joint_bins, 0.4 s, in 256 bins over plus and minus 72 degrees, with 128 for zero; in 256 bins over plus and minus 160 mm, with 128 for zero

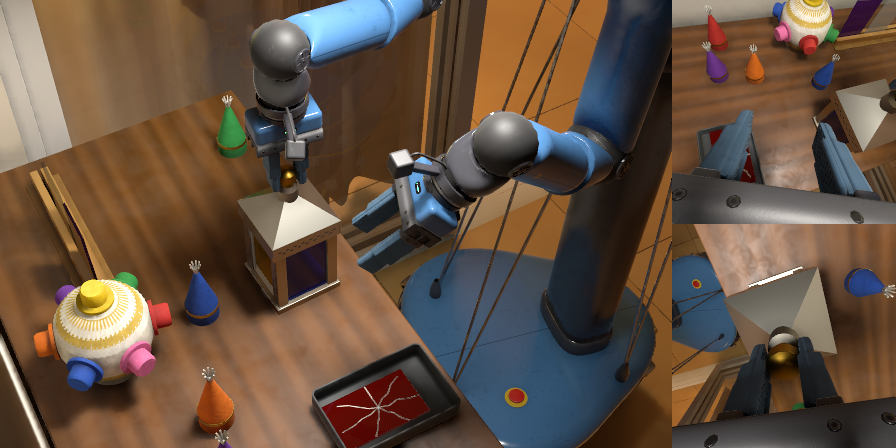R joints -38 45 67 0 -111 121, 548 144 228, 0 0 -100, 99 11 0, 29. L joints 30 0 133 28 -96 151, 487 331 272, 69 -14 -71, -20 -98 0, 58. Torso joints 778. Base. Camera 760 1115 1233, -19 -64 -75, -96 28 0

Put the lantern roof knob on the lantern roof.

128 128 128 128 128 201 0 128 128 128 128 128 128 157 128 128 128 128
